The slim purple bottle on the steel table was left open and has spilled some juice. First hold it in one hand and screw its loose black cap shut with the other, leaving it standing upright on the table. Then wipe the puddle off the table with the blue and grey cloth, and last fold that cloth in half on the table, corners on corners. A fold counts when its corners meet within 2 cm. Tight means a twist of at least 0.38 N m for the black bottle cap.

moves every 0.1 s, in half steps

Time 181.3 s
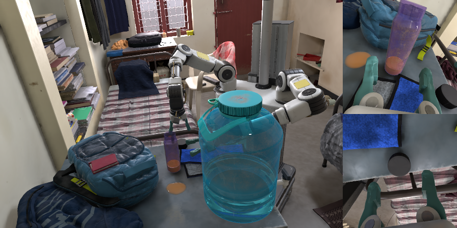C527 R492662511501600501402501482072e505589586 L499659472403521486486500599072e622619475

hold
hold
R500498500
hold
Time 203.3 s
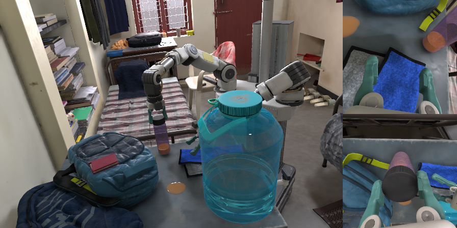C527 R470641506502600500593499537055e512586573 L501667483424564488485500599072e609596484

Le532580460
Le530594464
Le526592472
hold
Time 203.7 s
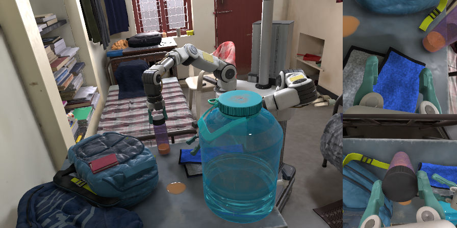C527 R470641506502600500593499537055e512586573 L501667483424564488485500599072e615612478

hold
hold
R502498502
hold
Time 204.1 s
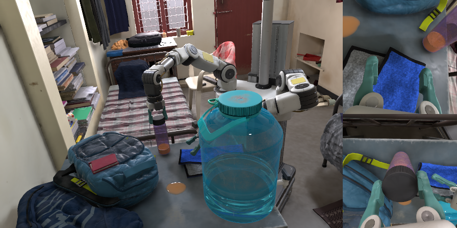C527 R470641506502600500593499537055e512586573 L501667483424564488485500599072e616614477

hold
hold
R502498502500500500517 L502496502500500500472
hold
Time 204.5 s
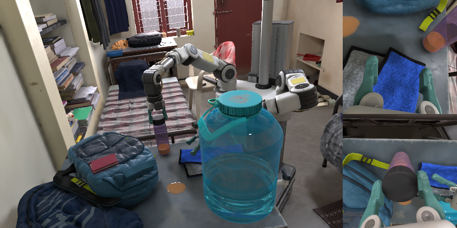C527 R470641506502600500593498537055e512586573 L501667483424564488485500599072e616614477

hold
hold
hold
hold
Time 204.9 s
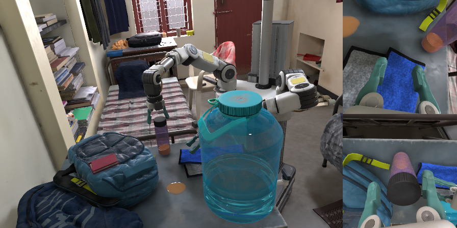C527 R470641506502600500593498537072e512586573 L501667483424564488485500599044e616614477

R502496500
R502480500
R502462500500496500500
R504446504494468502500
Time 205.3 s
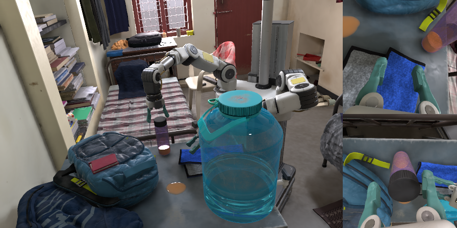C527 R470638506502600500593498538072e512586572 L501667483424564488485500599044e616614477

R508442508486434507500
R515452519479408511500
R526470533477398515500 L502500502
R535488544479394519500 L502510504
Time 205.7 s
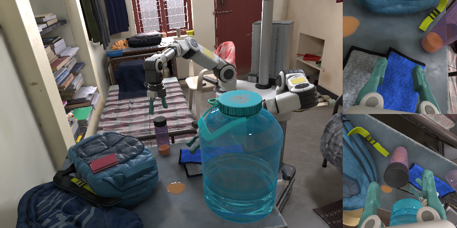C527 R472629508498599489562510578072e513578583 L501667483424564488485500599044e616614477

R541500552481392523500 L504524506500502500500
R543506556482392529500 L504532506
R545508557482396531500 L504532506500504500500
R546510559484396535500e520492607 L504528504
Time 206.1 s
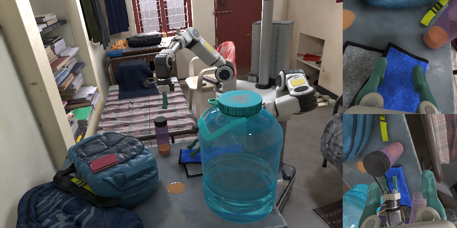C527 R480630518494596473493526596072e518571602 L502673484424564489486500599044e615617477

R545510557486398539500e514508607 L504524504
R545508557487398545500 L502522502
R545508555487402547500 L502520502
R541506552489410547500 L502512500
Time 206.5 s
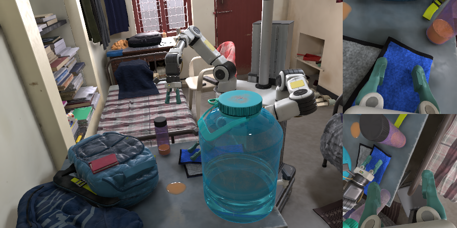C527 R488632529489591459429522567072e522573623 L502677485424564490487500599044e615620477

R537506546490422543500
R528504536494438536500 L502500500
R522502527496454526500
R513500515497474514500
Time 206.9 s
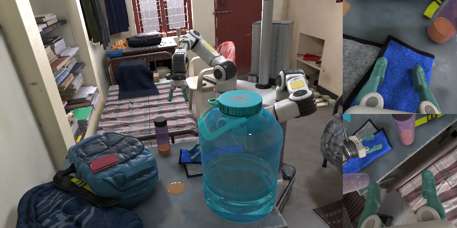C527 R494633536487585450404502529072e523582637 L502678485424564490487500599044e615621477

hold
hold
R502498500502500500500
hold
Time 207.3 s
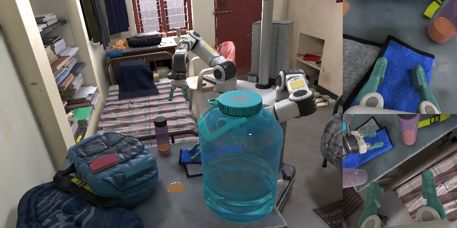C527 R494633537487585449403501525072e523583639 L502678485424564490487500599044e615621477

R502498500
L496498492500496502500
L483500479500490502500
L468502464500484502500
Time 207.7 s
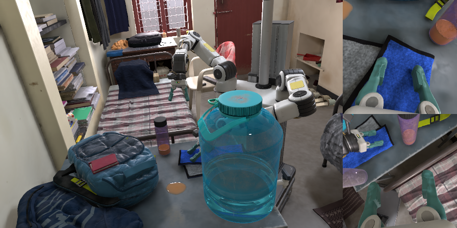C527 R494633537487585449403500525072e523583639 L501678483424564488484500599044e614622477

L459500452500480502500
L455500447498478502500
L455500445498478502500
L453500445498476504500
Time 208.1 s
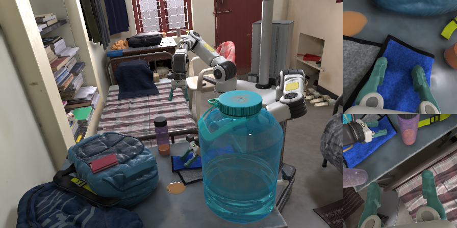C527 R494633537487585449403500525072e523583639 L492678473426563478471500596044e606624480

L455500445498476504500
L455500445498476504500
L455500443498476502500
L461500442498474502500
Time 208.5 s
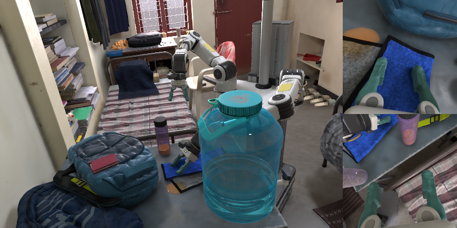C527 R494633537487585449403500525072e523583639 L483679463429561466457500590044e596627485

L473498441498472504500
L487498441498468504500
L503500444498464504500
L515498447496462502500
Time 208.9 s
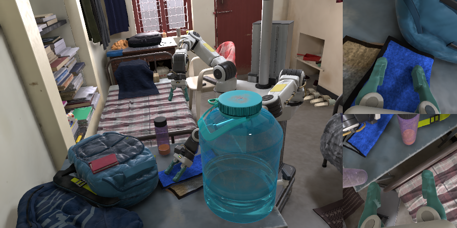C527 R494633537487585449403500525072e523583639 L479678452436560452440499580044e588629491

L525498448496460502500
L527500450496462502500
L528500456498466502500
L518500461498476502500
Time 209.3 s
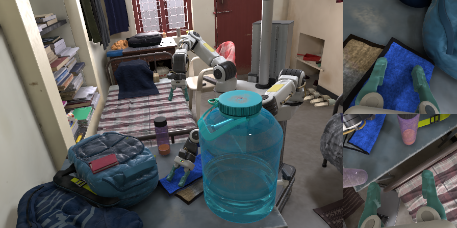C527 R494633537487585449403500525072e523583639 L483678443448558437423500563044e584630494

L506500458
L492500470
L482500503
L484500537
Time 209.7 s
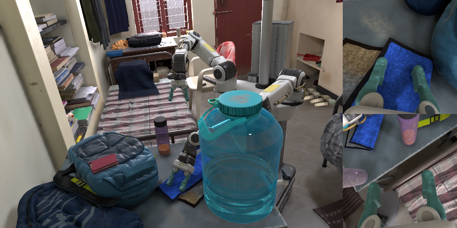C527 R494633537487585449403500525072e523583639 L482678437452557434419500559044e579632500

L503502552
L527502543
R504498500 L549504517
L547506487
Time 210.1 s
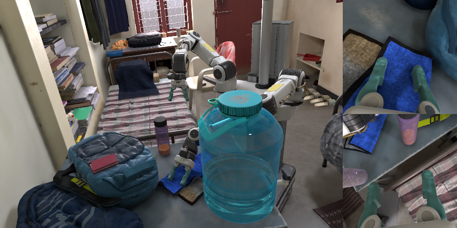C527 R494633537488585449403501525072e523583639 L485678445451557434419500559044e586629493

L530504458
L501504452
L474502465
L461502492
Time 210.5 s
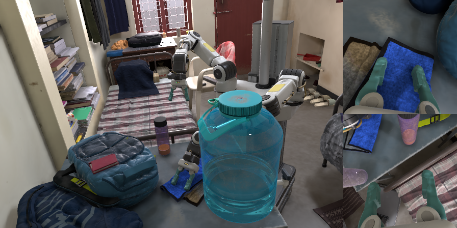C527 R494633537487585449403500525072e523583639 L487679437452557434419500559044e585630494

L467502516
L484502529
L504502534
L520502529
